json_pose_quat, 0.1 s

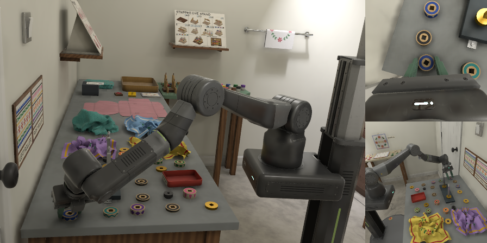R 755 271 20, 25 -49 -84, -89 -46 0, 43. Base. Camera 530 1231 592, -8 -96 -28, -100 6 8
{"arm": {"position": [0.755, 0.271, 0.020], "rotation": [0.148, 0.820, -0.496, 0.244], "gripper": 0.043}, "base": [0.000, 0.000, 0.000]}

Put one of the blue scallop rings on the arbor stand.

{"arm": {"position": [0.755, 0.271, 0.025], "rotation": [0.148, 0.820, -0.497, 0.244], "gripper": 0.033}}
